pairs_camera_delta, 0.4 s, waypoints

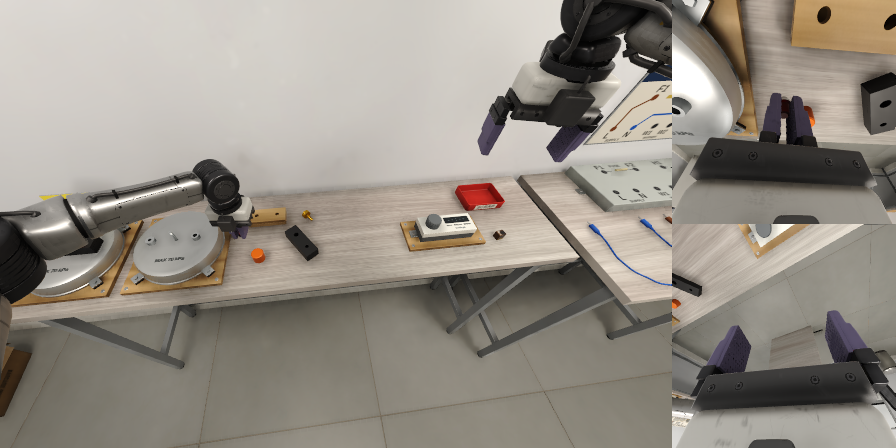R 284 -121 382, 0 62 78, 99 13 -10, 94. L -255 18 664, 0 62 78, 100 0 1, 11. Base. Camera 590, 0 -63 -78

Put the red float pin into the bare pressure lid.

R: position x=-1 y=+1 z=+0 | L: position x=-90 y=-19 z=-44 rotation rx=+0.1 ry=+0.5 rz=+0.5 grip=-3 | base forward=+0 left=+0 turn_left=+0.0
